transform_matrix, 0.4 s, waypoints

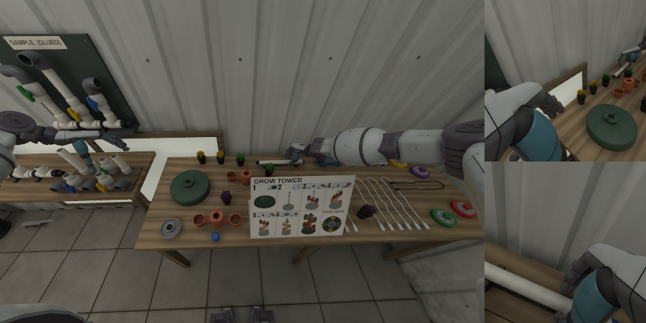R 783 -316 42, 0 24 -97, 100 -1 0, 35, tips 21 30 153, 30 86 154, 6 86 154. L 614 539 282, -21 -37 -90, -87 50 0, 119, tips 22 14 152, 30 -130 154, 6 -130 154. Base. Camera 133 -3 786, 66 -2 -75, -4 -100 0
right matrix: 0.007 1.000 -0.002 0.783 0.970 -0.006 0.242 -0.316 0.242 -0.004 -0.970 0.042; gripper: 0.035; thumb: 0.021 0.030 0.153; index: 0.030 0.086 0.154; middle: 0.006 0.086 0.154
left matrix: -0.452 -0.866 -0.214 0.614 -0.783 0.501 -0.368 0.539 0.426 0.001 -0.905 0.282; gripper: 0.119; thumb: 0.022 0.014 0.152; index: 0.030 -0.130 0.154; middle: 0.006 -0.130 0.154
base: 0.000 0.000 0.000

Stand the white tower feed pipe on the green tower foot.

right matrix: 0.010 1.000 -0.002 0.783 0.972 -0.009 0.233 -0.316 0.233 -0.004 -0.972 0.034; gripper: 0.008; thumb: 0.022 0.041 0.151; index: 0.030 0.077 0.153; middle: 0.006 0.078 0.154
left matrix: -0.453 -0.866 -0.214 0.613 -0.783 0.501 -0.369 0.539 0.426 0.001 -0.905 0.282
